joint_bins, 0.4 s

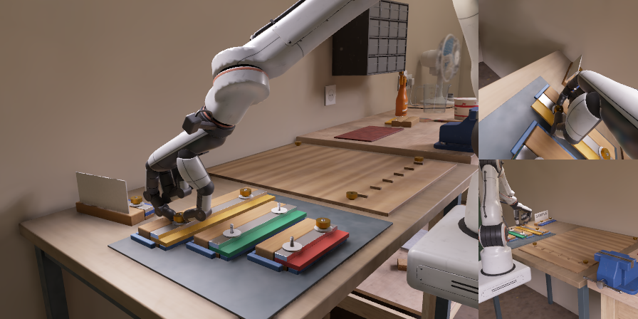R joints -50 16 108 -55 39 62, 524 429 33, 0 -1 -100, 98 19 -1, 6, tips 20 46 154, 27 83 156, 9 64 89, -14 61 79, -31 59 73. Torso joints 435. Camera -38 858 317, 67 -71 -24, -73 -68 -4

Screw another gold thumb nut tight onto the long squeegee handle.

128 128 128 128 128 128 19 121 110 135 126 144 136 128 128 128 128 128 128 128 128 128 128
